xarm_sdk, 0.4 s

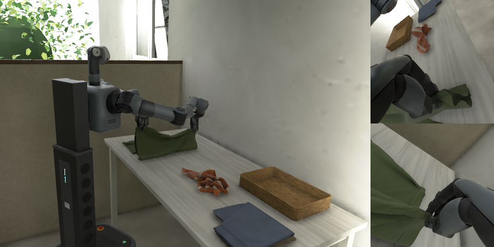R 670 -280 952, -2 -1 -100, 61 79 -2, 0, tips 17 42 123, 25 58 124, 6 56 125, -13 51 121. L 321 -98 996, 0 4 -100, 10 99 4, 0, tips 15 -34 123, 24 -48 124, 6 -48 125, -13 -48 121. Base. Camera -1034 -1388 1548, 79 55 -27, 58 -81 4
right.set_servo_cartesian([669.9, -280.1, 952.3, -178.8, -0.3, 142.1])
right.set_gripper_position(0)
right.move_thumb(17.0, 41.6, 122.8)
right.move_index(24.5, 58.4, 123.9)
right.move_middle(5.6, 56.5, 125.2)
right.move_ring(-12.9, 51.2, 121.4)
left.set_servo_cartesian([321.1, -97.5, 995.8, 177.6, -0.2, 174.2])
left.set_gripper_position(0)
left.move_thumb(15.2, -34.3, 123.4)
left.move_index(23.5, -47.6, 124.0)
left.move_middle(5.6, -47.7, 124.8)
left.move_ring(-12.6, -47.7, 121.4)
base.move(0.0, 0.0, 0.0)

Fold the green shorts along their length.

right.set_servo_cartesian([670.4, -279.0, 951.7, -178.9, -0.5, 141.7])
right.move_thumb(22.3, 75.8, 102.9)
right.move_index(22.7, 38.8, 114.9)
right.move_middle(5.6, 42.8, 118.3)
right.move_ring(-12.8, 51.3, 121.3)
left.set_servo_cartesian([322.5, -95.6, 995.6, 177.2, -0.2, 174.2])
left.move_thumb(21.5, -72.8, 104.3)
left.move_index(21.5, -26.6, 112.9)
left.move_middle(5.6, -35.7, 117.8)
left.move_ring(-12.6, -48.0, 121.3)
